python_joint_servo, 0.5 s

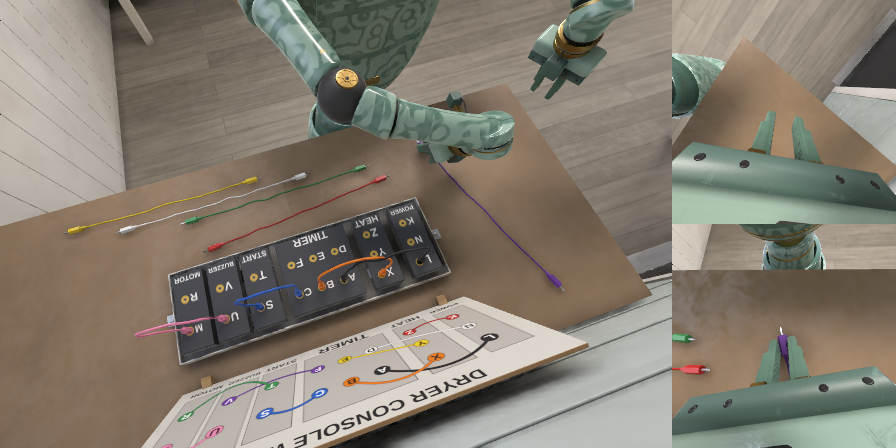R joints 91 -10 -97 56 159 -130 98, 406 54 861, -56 -18 -81, -30 96 -1, 13. L joints 119 57 -101 119 141 -125 41, 428 292 991, -5 20 -98, 90 42 4, 24. Torso joints 262. Base. Camera 790 -296 1534, -35 10 -93, 32 95 -2
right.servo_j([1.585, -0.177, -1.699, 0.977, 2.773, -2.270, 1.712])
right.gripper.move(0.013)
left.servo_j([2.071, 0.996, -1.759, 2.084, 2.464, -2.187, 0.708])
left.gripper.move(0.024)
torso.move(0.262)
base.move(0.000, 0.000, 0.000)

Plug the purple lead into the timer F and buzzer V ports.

right.servo_j([1.593, -0.088, -1.699, 1.200, 2.750, -2.183, 1.782])
right.gripper.move(0.000)
left.servo_j([1.783, 0.687, -1.590, 1.791, 1.917, -2.183, 0.123])
